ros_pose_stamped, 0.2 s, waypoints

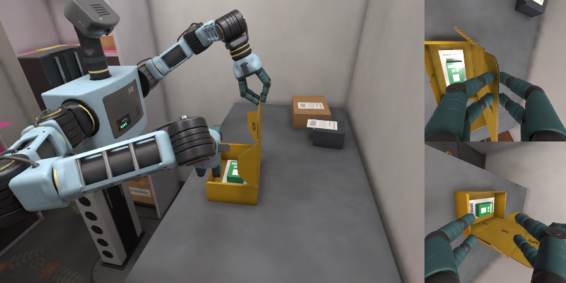R 466 -186 1008, -10 79 -60, -8 60 80, 58, tips 19 -37 131, 19 37 131, -19 37 131, -19 -37 131. L 562 52 1066, 38 2 -92, 92 4 38, 2, tips 19 10 131, 19 -9 132, -19 -9 131, -19 10 131. Base. Camera 621 -690 1342, -25 83 -50, 97 25 -7
right_pose: {position: {x: 0.4657, y: -0.1855, z: 1.0076}, orientation: {x: 0.055, y: -0.893, z: -0.446, w: 0.026}}
right_gripper: {position: 0.0577}
right_thumb: {thumb_x: 0.0187, thumb_y: -0.0370, thumb_z: 0.1314}
right_index: {index_x: 0.0186, index_y: 0.0369, index_z: 0.1312}
right_middle: {middle_x: -0.0186, middle_y: 0.0366, middle_z: 0.1309}
right_ring: {ring_x: -0.0186, ring_y: -0.0370, ring_z: 0.1308}
left_pose: {position: {x: 0.5620, y: 0.0517, z: 1.0657}, orientation: {x: 0.679, y: 0.708, z: 0.143, w: 0.134}}
left_gripper: {position: 0.0022}
left_thumb: {thumb_x: 0.0186, thumb_y: 0.0095, thumb_z: 0.1312}
left_index: {index_x: 0.0186, index_y: -0.0089, index_z: 0.1316}
left_middle: {middle_x: -0.0186, middle_y: -0.0093, middle_z: 0.1310}
left_ring: {ring_x: -0.0186, ring_y: 0.0103, ring_z: 0.1306}
base: {forward: 0.0000, left: 0.0000, turn_left: 0.000}

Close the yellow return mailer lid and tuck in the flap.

right_pose: {position: {x: 0.4657, y: -0.1853, z: 1.0073}, orientation: {x: 0.055, y: -0.893, z: -0.446, w: 0.026}}
right_gripper: {position: 0.0576}
right_thumb: {thumb_x: 0.0187, thumb_y: -0.0374, thumb_z: 0.1311}
right_index: {index_x: 0.0186, index_y: 0.0370, index_z: 0.1311}
right_middle: {middle_x: -0.0186, middle_y: 0.0375, middle_z: 0.1309}
right_ring: {ring_x: -0.0186, ring_y: -0.0379, ring_z: 0.1307}
left_pose: {position: {x: 0.5520, y: 0.0514, z: 1.0637}, orientation: {x: 0.672, y: 0.701, z: 0.174, w: 0.163}}
left_gripper: {position: 0.0027}
left_thumb: {thumb_x: 0.0186, thumb_y: 0.0097, thumb_z: 0.1308}
left_index: {index_x: 0.0186, index_y: -0.0090, index_z: 0.1312}
left_middle: {middle_x: -0.0186, middle_y: -0.0061, middle_z: 0.1313}
left_ring: {ring_x: -0.0186, ring_y: 0.0089, ring_z: 0.1307}
